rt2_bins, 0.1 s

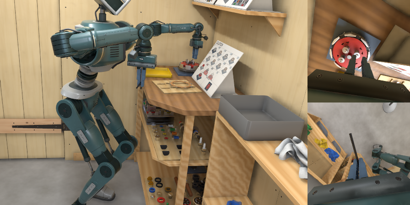R 382 -356 1027, 0 0 -100, -99 -13 0, 4. L 438 639 964, 0 0 -100, 61 -80 0, 17. Base. Camera 758 -1472 1388, -25 90 -35, 95 30 7

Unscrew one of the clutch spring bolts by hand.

0 128 128 128 128 128 128 254 127 129 124 128 128 125 215 128 128 128
